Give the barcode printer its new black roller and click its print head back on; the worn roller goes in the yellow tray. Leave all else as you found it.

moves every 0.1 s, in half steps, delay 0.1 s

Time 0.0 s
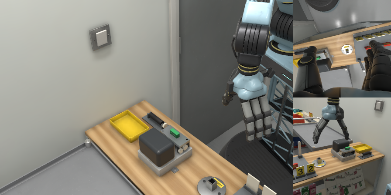C537 R562678453500600500536500407152t500408676i530590678m500590678r470590678e602549542

hold
Ri500503499r500503499
Ri500513494r500513494
Ri500520490r500520490
Ri500528483r500528483
Ri500522485r500522485
Ri500512491r500512491
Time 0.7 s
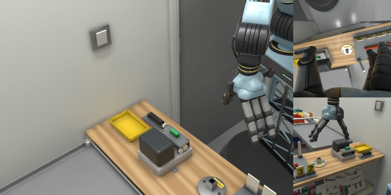C537 R562678453500600500536500407152t500408676i530611668m500590678r470611668e602549542

Ri500506495r500506495
Ri500503497r500503497
hold
R490504506t500504500m500497500
R472510517500498500500t500507500m500493500
R453518525500494500500t500510500m500490500
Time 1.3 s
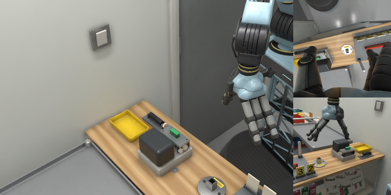C537 R561679453499600500536500407152t500408676i530622660m500589678r470622660e602549542

R444522531500492500500t500510500m500490500
R443522532500490500500t500510499m500490499
R443522532500490500500t500508499m500490499
R443522532500490500500t500507500m500490500
R441522533500490500500t500506500m500490500
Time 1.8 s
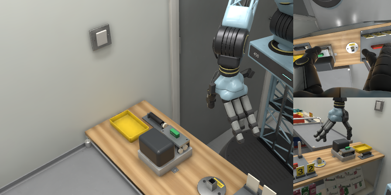C537 R548684460500600500543500410126t500423676i530621660m500573678r470621660e596551543

R441522533500490500500t500507500m500489500
R443522532499488501500t500507500m500488500
R443522532499488501500t500508499m500488500
R444522533500490500500t500508499m500488500
R443522532500490500500t500509500m500489500
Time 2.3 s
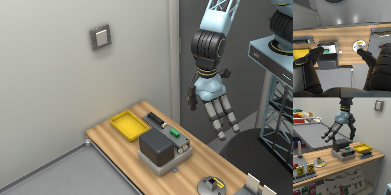C537 R533690468500600499552500414100t500432676i530621660m500556678r470621660e587554546

R443524532500490500500t500509500m500489500
R443522532500490500500t500509500m500489500
R441522533500490500500t500510500m500495500
R447520531499492501500t500509500m500495500
R453518525499496501500t500510500
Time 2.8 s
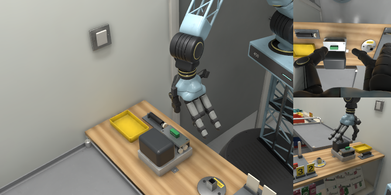C537 R519695477501600500559499419073t500445676i530621660m500541678r470621660e578558548

R471512518500498500500t500511500
R485506508t500501500
Rt500508499i500502498m500486497r500502498
R500498500t500502500i500504497m500499500r500504497
Rt500505500
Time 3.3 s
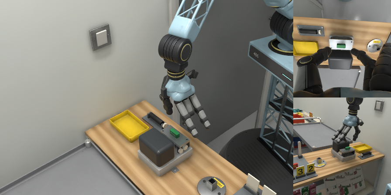C537 R512698480501600499561499421060t500454676i530621660m500538678r470621660e574561550

Rt500503500
hold
hold
R495518497m500501500
R488538492
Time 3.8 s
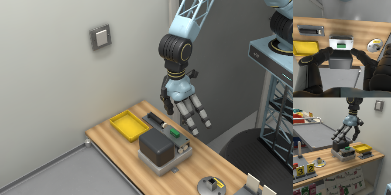C537 R512698480501600499561499421054t500459676i530625657m500537678r470625657e574561550

R484554491
R485556492499498501500
R492550497
R497540500
R500532500
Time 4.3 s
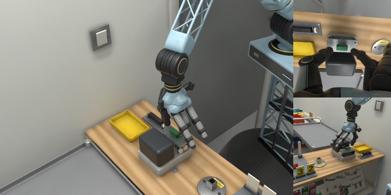C537 R509711479501600499562499421055t500460676i530625657m500537678r470625657e567567546

R501526501
R500516500
R500506500
hold
hold
hold
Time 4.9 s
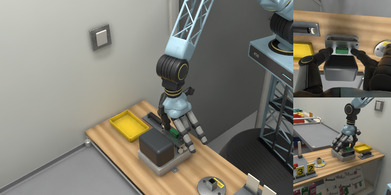C537 R509715479500600499562499421054t500460676i530625657m500537678r470625657e564569544

Rt500503500m500497500
Rt500506500m500493500
Rt500510500m500490500
Rt500511500m500489500
Rt500511500m500495500
Rt500503499i500499501m500493498r500499501
Rt500513495i500494505m500476490r500494505
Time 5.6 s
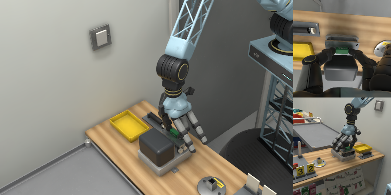C537 R509715479500600499562499421037t500468676i530625657m500529678r470625657e565569544

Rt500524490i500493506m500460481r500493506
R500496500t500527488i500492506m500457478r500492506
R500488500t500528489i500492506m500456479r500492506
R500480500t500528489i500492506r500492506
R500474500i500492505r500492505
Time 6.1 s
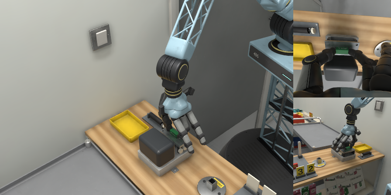C537 R509715479500600499562499421033t500470675i530616664m500527677r470616664e565569544

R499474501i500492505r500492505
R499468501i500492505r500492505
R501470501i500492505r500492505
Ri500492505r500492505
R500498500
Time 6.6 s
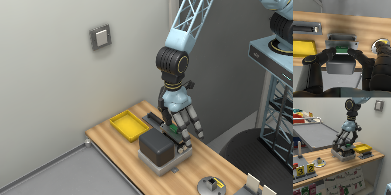C537 R509707479500600499562499421027t500472674i530604672m500523676r470604672e568566547

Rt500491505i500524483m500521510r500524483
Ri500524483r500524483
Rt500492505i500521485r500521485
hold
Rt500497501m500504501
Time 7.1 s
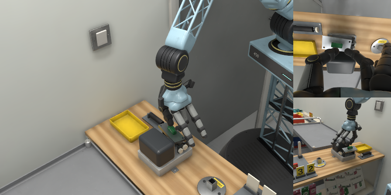C537 R509707479500600499562499421019t500477675i530622659m500519677r470622659e568566547

R502500509495504512500t500495500m500505500
R506498522486510529500t500492500m500508500
R512496532479514540500t500490500m500510500
R514494533479516543500t500488500m500511500
R510498520484510530500m500509500
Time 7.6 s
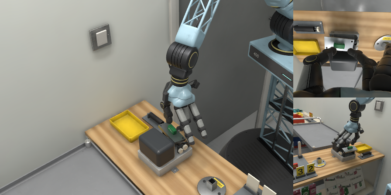C537 R509707481488599493558501419033t500471676i530624657m500527678r470624657e577559548

R507498507492504515500t500494500e533484495
R498498504
hold
hold
hold
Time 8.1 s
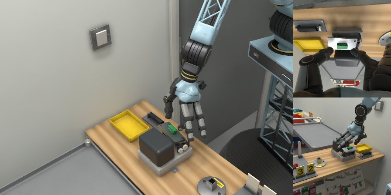C537 R510707485470594486552503415054t500460676i530625657m500538678r470624657e585555547

hold
R500502500
R499504499
R497508497
R497510497
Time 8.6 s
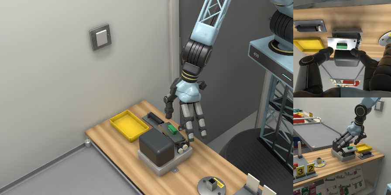C537 R510707485470594486552504415054t500460676i530625657m500538678r470624657e585555546

R497512497500498503500
R496512498
R496510498
R496510498
R499510499
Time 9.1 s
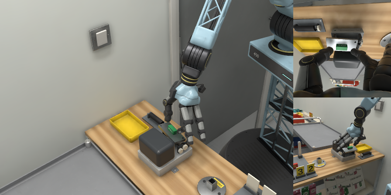C537 R509710484469594486553504415054t500460676i530625657m500538678r470624657e584556544

R499510499
R496510498
R496510498
R497512500
R497510500
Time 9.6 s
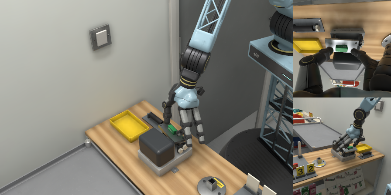C537 R508712483469594486553504415054t500460676i530625657m500538678r470624657e582558542

R497510500
hold
hold
R500500500
hold
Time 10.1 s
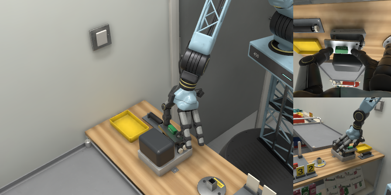C537 R508714483469594486553504415054t500460676i530625657m500538678r470624657e581559541

Rt500499500
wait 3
Rt500502500m500499500
Rt500506500m500495500
Rt500509500m500492500
Rt500511500m500489500
Rt500501500m500499500
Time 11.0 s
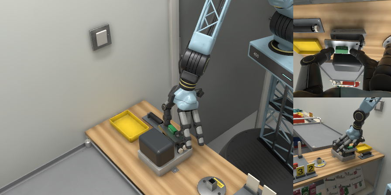C537 R508714483469594486553504415044t500465676i530625657m500532678r470624657e581559541

Rt500504499i500497502m500495499r500497502
Rt500508498i500493506m500489497r500493506
Rt500511497i500493506m500484496r500493506
R500498500i500492506r500492506
R500488500t500511497i500492506m500485496r500492506
R500476500i500492506r500492506
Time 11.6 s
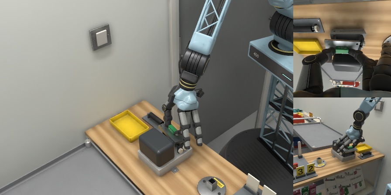C537 R508714483469594486553504415035t500469675i530618662m500527677r470618662e581559541

R500462500i500492505r500492505
R499460501i500492505r500492505
R500472500i500492505r500492505
Ri500492505r500492505
Ri500492504r500492504
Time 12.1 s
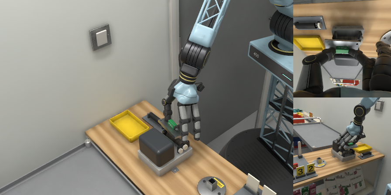C537 R508707483469594486553504415035t500469675i530605671m500528677r470605671e584555545

hold
hold
R516498488i500497501r500497501
R538496474500498497500
R564494457502496493500t500509498m500487496
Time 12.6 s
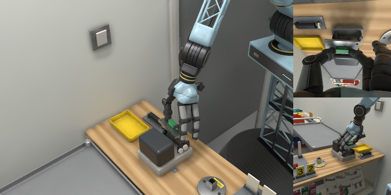C537 R508707483469594486553504415035t500469675i530597675m500528677r470597675e585555545

R578494447505494490500
R587500439505494488500
R593508436507494486500
R586528443505494485500
R577550448505494485500
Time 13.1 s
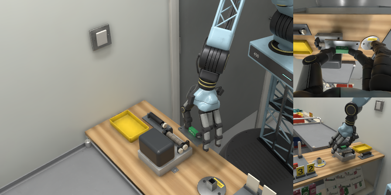C537 R528707469478597488557502418035t500469676i530595676m500528677r470595676e589555540

R558576460504494486500
R539590471505494488500
R521586484502494490500
R509570495
R503546500
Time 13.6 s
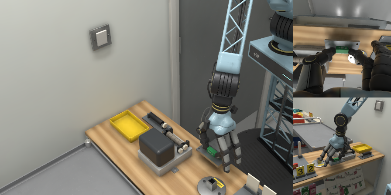C537 R541725459489599491561500421035t500469676i530595676m500528677r470595676e580565528

R501528501500500500500
R500514500
hold
hold
hold
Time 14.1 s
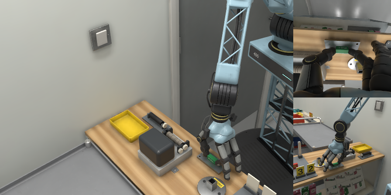C537 R542732459490599491562499421035t500469676i530595676m500528677r470595676e578569524

hold
Rt500494500i500500499m500504500r500501499
Ri500494503r500494503
Ri500494503m500504500
Rt500494500i500494503m500505501r500494503
Ri500494502m500505501r500494502
Rt500497500i500494502m500505500r500494502
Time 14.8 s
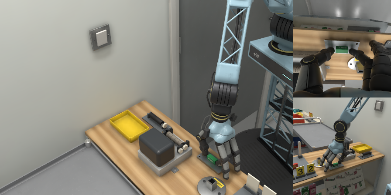C537 R542732459490599491562499421045t500464676i530589679m500532678r470590679e578568524

Rt500499500i500493502m500504500r500493502
Ri500493502m500504500r500493502
Rt500501500i500493502m500505500r500493502
Ri500493502m500505500r500493502
Ri500494502m500505500r500494502
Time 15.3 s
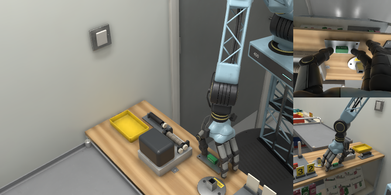C537 R542732459490599491562499421054t500461676i530580681m500539678r470580682e578568524

Ri500495501m500504500r500495501
Rt500499500
R499492501i500494500r500494500
R499476501i500494500r500494500
R498458504499508499500i500494500r500494500
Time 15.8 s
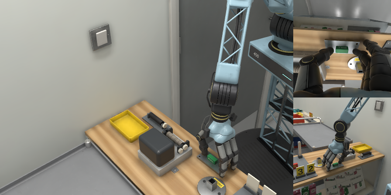C537 R542732459490599491562499421059t500461676i530572683m500544678r470572683e578568524

R495446510496524498500i500494500r500494500
R488448519493540495500i500494500r500494500
R481458530490552495500i500494499r500494499
R475474538490560495500i500495499r500495499
R474486539490562495500i500495499r500495499
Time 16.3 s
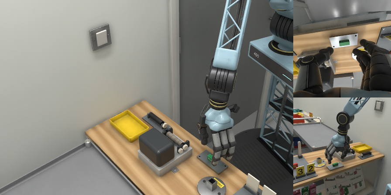C537 R540720463489599489540494409060t500461676i530562683m500544678r470562683e583561532

R472490538490562495500i500494499r500494499
R468494539492560494500i500494499r500494499
R464494537490560495500i500494499r500494499
R460494533490562495500i500495498r500494498
R460494530490562495500i500495498r500495498
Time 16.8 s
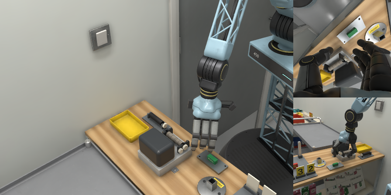C537 R533718472487598487492486401060t500461676i530554681m500544678r470554681e586558535

R459492529490560495500i500495498r500495498
R457494527490560495500i500495498r500495498
R457494527492562497500
R457494524492554497500
R459494523495540497500
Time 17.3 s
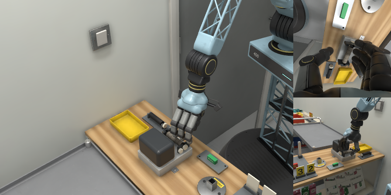C537 R521716480484598486437478426060t500461676i530545678m500544678r470545678e587558535

R466496519496524498500
R482498510
hold
hold
hold
